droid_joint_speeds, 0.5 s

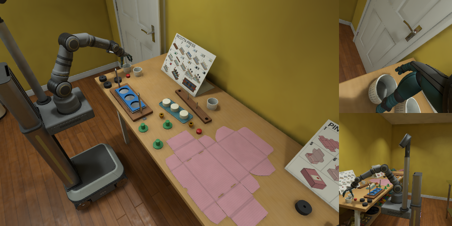R joints -19 28 -2 94 10 21 -12, 564 187 952, 0 0 -100, 92 38 0, 81, tips 14 -12 103, 20 90 104, 5 91 105. Torso joints 539. Base. Camera 45 -1138 1780, 41 58 -71, 82 -58 0

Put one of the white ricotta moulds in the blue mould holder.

[0.02, 0.04, 0.02, 0.03, 0.01, -0.07, -0.02, 0.00, -0.002, 0.007, 0.002, 0.001, -0.005, 0.002, 0.000, -0.008, 0.000, 0.000, 0.000, 0.000, 0.000]
